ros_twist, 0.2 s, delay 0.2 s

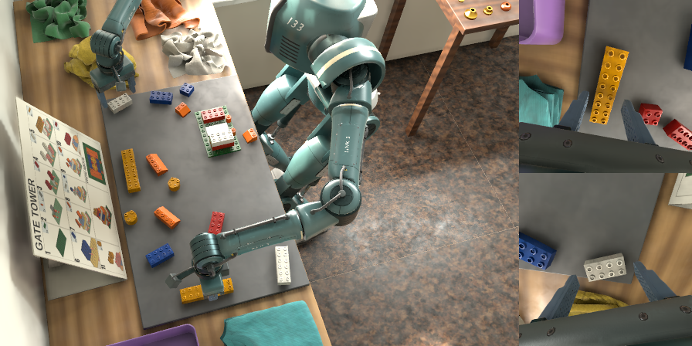R 553 -143 59, 1 1 -100, 96 29 1, 82. L 501 484 58, -1 0 -100, -13 -99 0, 50. Base. Camera 626 932 1373, -23 -45 -86, -92 38 5

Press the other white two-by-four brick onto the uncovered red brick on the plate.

right_twist: {linear: {x: 0.001, y: 0.000, z: -0.088}, angular: {x: 0.00, y: 0.04, z: 0.00}}
right_gripper: {position: 0.042}
left_twist: {linear: {x: 0.000, y: 0.000, z: 0.000}, angular: {x: 0.00, y: 0.00, z: 0.00}}
left_gripper: {position: 0.050}
cmd_vel: {linear: {x: 0.000, y: 0.000}, angular: {z: 0.00}}
